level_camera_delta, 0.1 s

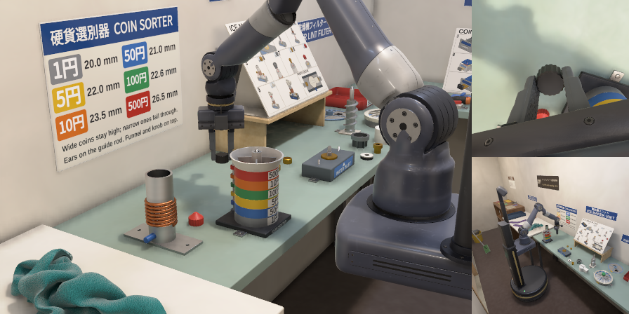R -40 469 1359, 0 100 0, 100 0 3, 30. Base. Camera 586, 0 33 94, 100 1 0

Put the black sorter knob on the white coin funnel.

R514460476500503500470 B500500500
